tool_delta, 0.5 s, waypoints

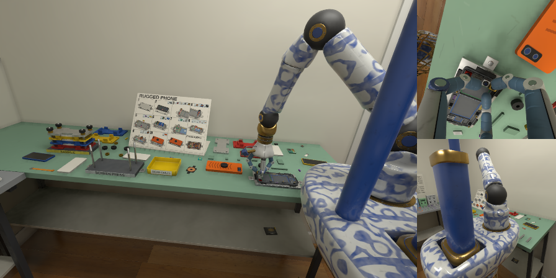R 243 476 757, 0 100 1, 11 -1 99, 20, tips 0 -18 132, 16 8 132, -16 9 132. Base. Camera 504, 2 40 92, 100 -5 0

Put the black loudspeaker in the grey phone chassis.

R500500474499500499502t500500500i500500500m499501500 B500500500
